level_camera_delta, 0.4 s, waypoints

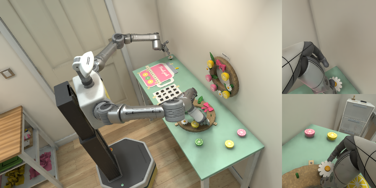R 177 1244 901, 39 91 16, 39 0 -92, 28, tips 13 19 134, 16 79 135, 7 48 68, -11 47 60. L 3 1211 1726, 46 88 7, 15 0 -99, 21, tips 15 -24 122, 17 -77 123, 7 -47 80, -11 -43 71. Base. Camera 1301, -15 70 70, 98 21 0

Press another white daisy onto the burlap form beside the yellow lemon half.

R500493500500500500503t500498500i500502500m500500500r500499500 L500500500500500500499t500499500i500500500m500500500r500500500 B500500500
